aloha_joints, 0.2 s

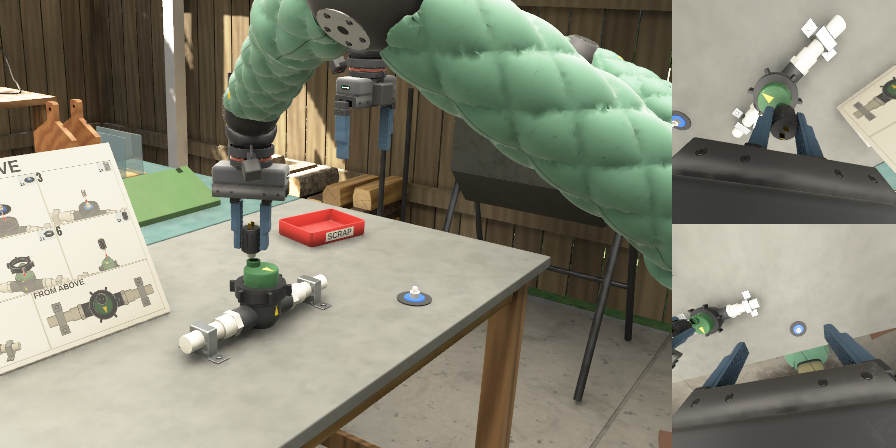R joints 109 20 -88 91 -72 98 -105, 755 65 263, 0 0 -100, -4 -100 0, 106. L joints -42 142 35 100 124 -67 159, 793 304 143, 0 0 -100, 85 52 0, 30. Torso joints 529. Camera 38 1082 511, 58 -76 -30, -79 -61 3
[-0.740, 2.473, 0.616, 1.747, 2.162, -1.171, 2.768, 0.27, 1.907, 0.355, -1.542, 1.595, -1.257, 1.705, -1.831, 0.96, 0.529]

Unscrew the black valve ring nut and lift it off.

[-0.712, 2.430, 0.595, 1.746, 2.154, -1.195, 2.728, 0.15, 1.908, 0.315, -1.567, 1.570, -1.255, 1.676, -1.583, 0.95, 0.529]
